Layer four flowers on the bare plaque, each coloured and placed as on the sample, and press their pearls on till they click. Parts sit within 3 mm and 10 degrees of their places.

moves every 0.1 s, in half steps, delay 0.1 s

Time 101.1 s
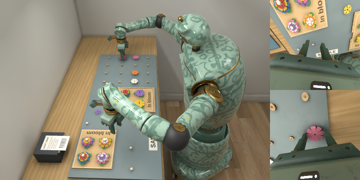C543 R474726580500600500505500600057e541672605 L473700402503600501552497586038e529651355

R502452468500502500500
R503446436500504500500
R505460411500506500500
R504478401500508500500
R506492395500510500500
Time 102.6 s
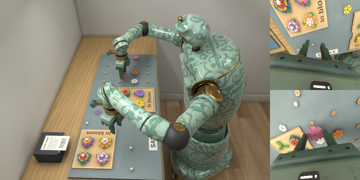C543 R477714514500600500523500597057e510670574 L473700402503600501552497586038e529651355

R508500395500508502500
R506500395498508500500e473512410
R506498397498508500500e479512409
R507502403498508502500
R505506409498508502500
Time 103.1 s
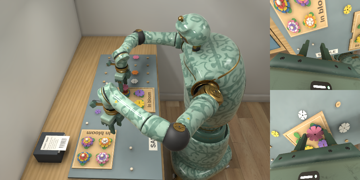C543 R479714483501600500532500595057e502672550 L473700402503600501552497586038e529651355

R504512425498508502500
R504514446500506502500
R501512466500504500500
R500510480498502500500
R501504492
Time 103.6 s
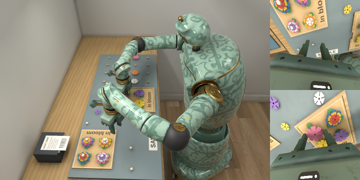C543 R480717465500600500538500592057e501673533 L473700402503600501552497586038e529651355

R502500498
hold
hold
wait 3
R500502500502502498500
R500506500502502496500
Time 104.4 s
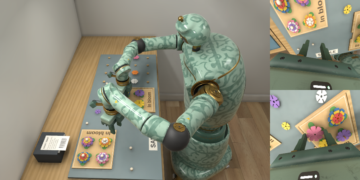C543 R480718464500600499538501592057e501674532 L473700402503600501552497586038e529651355

R502508500
R502508500
R500510500
R500512500
R502518500
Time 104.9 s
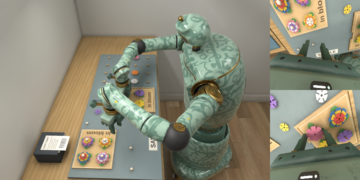C543 R480721464502600500539499592057e501675532 L473700402503600501552497586038e529651355

R502524500
R502518500
R500510502
R500504502
hold
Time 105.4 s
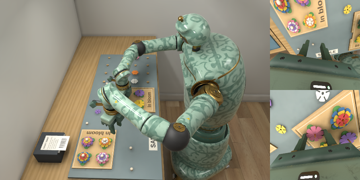C543 R480725464502600500539499592057e501678532 L474700402503600501552497586038e529651355

hold
R502502500502500500510
R502502500502500500508
hold
hold
R500492500
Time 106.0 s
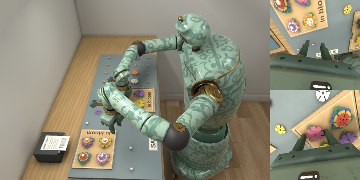C543 R480726464502600501539499592065e501678531 L473700402503600501552497586038e529651355

R500482500
R502470500
R502460500
R508456521
R519462563500504500500
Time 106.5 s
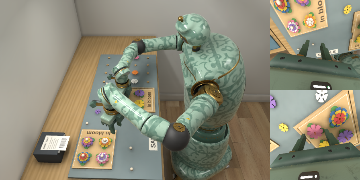C543 R480721464502600501539499592065e501675531 L473700402503600501552497586038e529651355

R527474592498508500489
R530488604500508500500e510510604
R532496604500508500500
R534500604502510500500
R532502602502510500500
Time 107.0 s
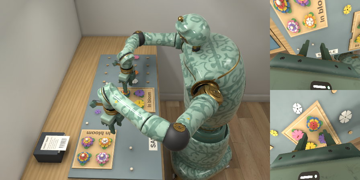C543 R486714486501600499544500590054e503674555 L473700402503600502552497586038e529651355

R530508596502508500500
R526516582500508500500
R521522563500508498500
R515522543502506498500
R510518525502504500500
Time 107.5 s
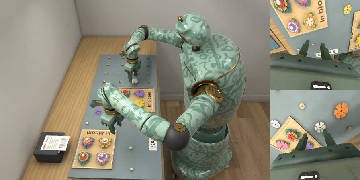C543 R493717509500600499551501586054e512677577 L474700402503600501552497586038e529651355

R505510514
hold
hold
hold
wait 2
R502512502500502500500
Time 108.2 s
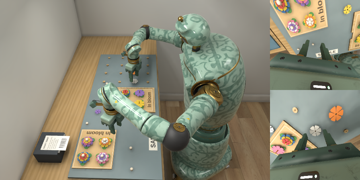C543 R494720513500600500553500585054e514679580 L473700402503600501552497586038e529651355

R504524502
R504528502
R502522500
R502514500
R502506500
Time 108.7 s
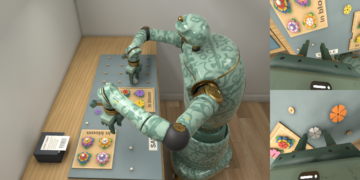C543 R494725513500600500554500584054e515682581 L473700402503600501552497586038e529651355

R502502500
hold
R500500500500500500486
hold
hold
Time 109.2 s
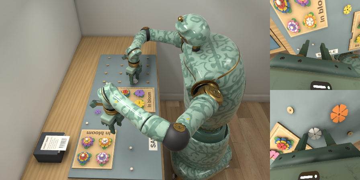C543 R494726513500600500554500584049e515682581 L473700402503600501552497586038e529651355

hold
R502496500
R502484500500500500496
R500468496
R492454475500504500500
R484448449500508500500
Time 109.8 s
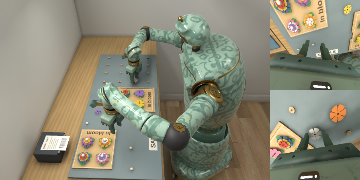C543 R494723513500600500554500584043e515681580 L473700402503600501552497586038e529651355

R478458429500508500500
R476474420500508500500
R475488416498510500500
R475496412498510502500
R475500412498510502500e477506414
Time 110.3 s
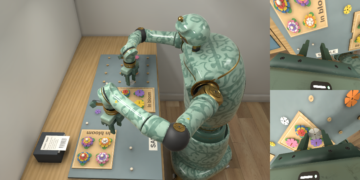C543 R489714494501600500560499580043e505675562 L473700402503600501552497586038e529651355

R475500414498510502500e483506413
R478504417498510502500
R478510423500508502500
R481514439500508502500
R486516455498508502500
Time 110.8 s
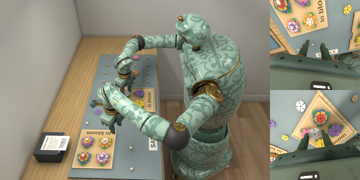C543 R483715474501600500567499575043e501675539 L474700402503600501552497586038e529651355

R492514471498506502500
R495508482
hold
hold
R502500500
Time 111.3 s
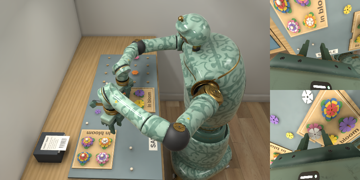C543 R480718464500600500570500571043e501676531 L473700402503600501552497586038e529651355

hold
hold
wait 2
R502502500502500498500
R502506500
R500508500502500498500
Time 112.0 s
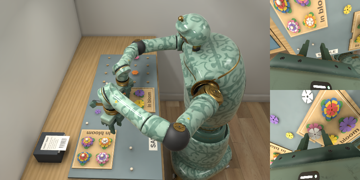C543 R480718464501600500570499571043e501676531 L473700402503600501552497586038e529651355

R500508500
R502510500
R502512500
R502514500
R502514500
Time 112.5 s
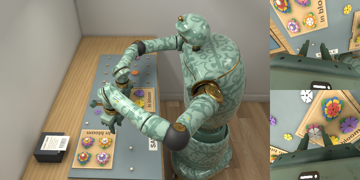C543 R480721464502600501570498571043e501678531 L473700402503600501552497586038e529651355

R502512500
R500508500
hold
hold
hold
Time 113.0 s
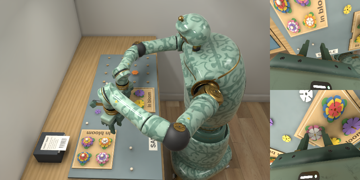C543 R480724464502600501570498571043e502679531 L474700402503600501552497586038e529651355

R502502500500500500510
R502502500500500500508
hold
hold
R500494502
R500486502
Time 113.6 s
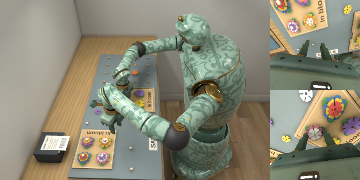C543 R480724464502600501570498571053e502680531 L473700402503600501552497586038e529651355

R502476500
R502466500
R506462522
R515464561500496500500
R519474591500494500503
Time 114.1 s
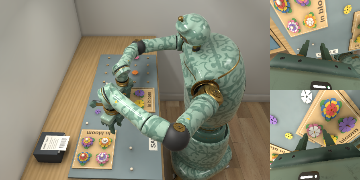C543 R480719464502600501570498572051e501675532 L473700402503600501552497586038e529651355

R522486603500492500500e508506602
R524496604500492498500e516510603
R526500604500492498500e524506602
R526498604500492500500e534502600
R526500606500492500500
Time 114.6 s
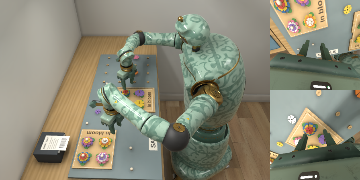C543 R486714491501600500565499576054e504676559 L473700402503600502552497586038e529651355

R524500606502492498500
R524502604502492498500
R524504600500492500500
R524508596500492500500
R520516581500492498500
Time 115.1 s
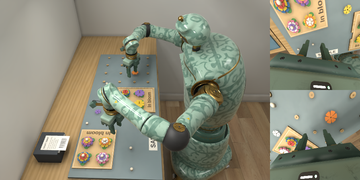C543 R492715519500600500559500581054e518676585 L473700402503600502552497586038e529651355

R515524563500492498500
R511524541502494500500
R508518525502496500500
R505508514
hold
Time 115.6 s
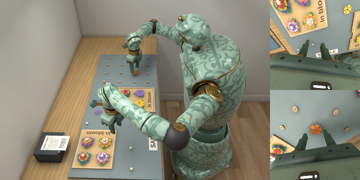C543 R495720534500600500554500584054e529677596 L474700402503600501552497586038e529651355

hold
R500500500
hold
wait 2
R502510500
R500522500
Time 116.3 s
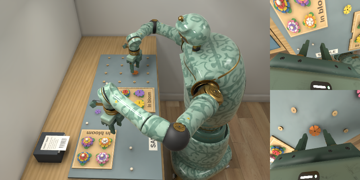C543 R495721535500600500554500584054e530677597 L473700402503600501552497586038e529651355

R500524500
R500520500
R502514500
R502508500
hold
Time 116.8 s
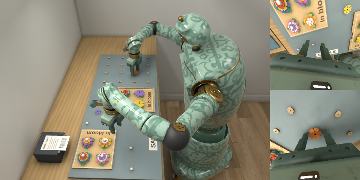C543 R495726535500600500554500584054e530680597 L473700402503600501552497586038e529651355

hold
R500498500500500502485
hold
hold
hold
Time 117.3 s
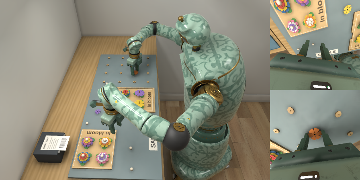C543 R495726535500600500554500584043e530680597 L473700402503600501552497586038e529651355

R502498502
R502484502
R502466494
R501450466500502500500
R505446435500506498500
R507460411500508498500
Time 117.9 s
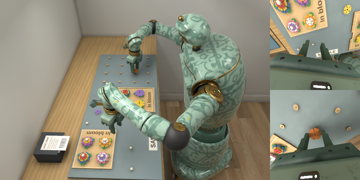C543 R496719530499600500555500583043e528677595 L474700402503600501552497586038e529651355

R508478399500508500500
R508490393498508500500
R510496391498508500500
R510500391498508500500
R510500393498508502500
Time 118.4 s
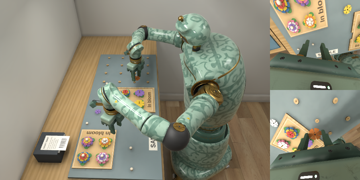C543 R498714503501600500561499579043e511676574 L473700402503600501552497586038e529651355

R508500395498508502500
R508500395498508500500e472512398
R508502399498508500500e478504403
R509506405498508502500e487494413
R506512423498508502500
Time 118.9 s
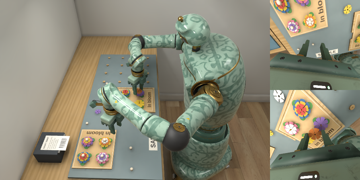C543 R500715475500600500567500574043e502677547 L473700402503600501552497586038e529651355

R506516443498506500500
R503516464498504500500
R500510480
R501504492
hold
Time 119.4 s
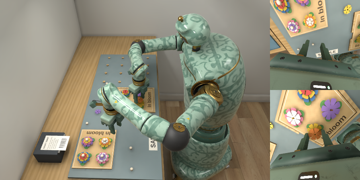C543 R501718463500600499570500571043e501678534 L473700402503600501552497586038e529651355

hold
R500498500
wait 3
R500504500500500498500
R500506500500500496500
R502508500500500496500
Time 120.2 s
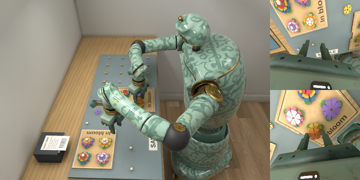C543 R501719463501600499570500571043e501679533 L474700402503600501552497586038e529651355

R502508500
R502510500
R500512502
R500514500
R502514500
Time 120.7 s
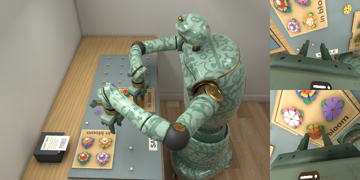C543 R501722463503600499570499571043e502681534 L473700402503600501552497586038e529651355

R502512500
R502508502
R502504502
hold
R500500500
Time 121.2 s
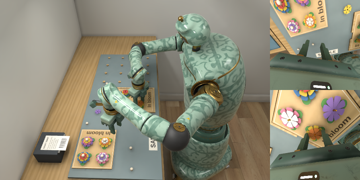C543 R501724463502600499570499571043e502683534 L473700402503600501552497586038e529651355

hold
hold
hold
R502500500500500500510
R502500500500500500508
hold
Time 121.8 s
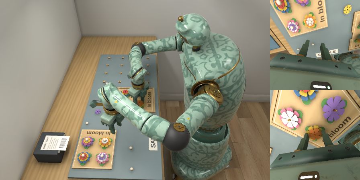C543 R501724463503600499570499571053e502683534 L474700402503600501552497586038e529651355

hold
R500494500
R500486500
R502476500
R502466500
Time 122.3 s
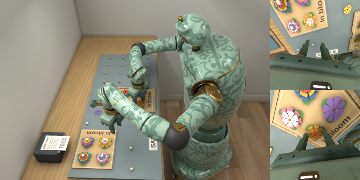C543 R501723463503600499570499571051e502682534 L473700402503600501552497586038e529651355

R500462522
R499466562500498500500
R499476592500496500503
R498488600500496500500
R498494602502494500500
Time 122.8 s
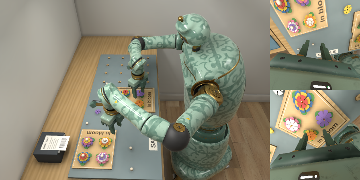C543 R501715474502600499569499572054e501677545 L473700402503600501552497586038e529651355

R498498604502494500500
R498500604502494500500e534502598
R498500604
R498500604500496500500
R500500604500494500500
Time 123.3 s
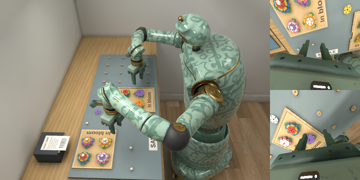C543 R500714499501600499566500575054e509676571 L473700402503600502552497586038e529651355

R500500604502494500500
R498500604502494500500
R498500604502494500500
R498500604
R498500604502496500500
